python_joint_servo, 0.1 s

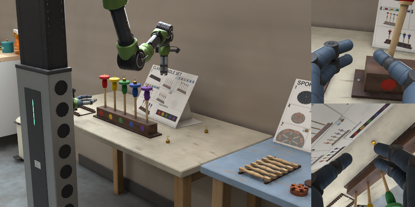R joints -16 17 96 16 -78 155, 590 -46 281, -2 -2 -100, -74 -67 2, 30, tips 0 -24 145, 12 23 147, -12 23 147. L joints 67 -10 54 75 -104 -48, 371 300 107, 100 -7 0, -7 -100 0, 28, tips 0 23 146, 12 -22 147, -12 -22 147. Torso joints 773. Base. Camera -1139 -1610 740, 70 66 -26, 68 -73 0
right.servo_j([-0.275, 0.302, 1.670, 0.285, -1.355, 2.714])
right.gripper.move(0.030)
right.move_thumb(0.000, -0.024, 0.145)
right.move_index(0.012, 0.023, 0.147)
right.move_middle(-0.012, 0.023, 0.147)
left.servo_j([1.161, -0.179, 0.945, 1.308, -1.821, -0.840])
left.gripper.move(0.028)
left.move_thumb(0.000, 0.023, 0.146)
left.move_index(0.012, -0.022, 0.147)
left.move_middle(-0.012, -0.022, 0.147)
torso.move(0.773)
base.move(0.000, 0.000, 0.000)

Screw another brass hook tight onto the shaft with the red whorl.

right.servo_j([-0.160, 0.228, 1.689, 0.353, -1.329, 2.599])
right.gripper.move(0.029)
left.servo_j([1.160, -0.178, 0.944, 1.308, -1.820, -0.840])
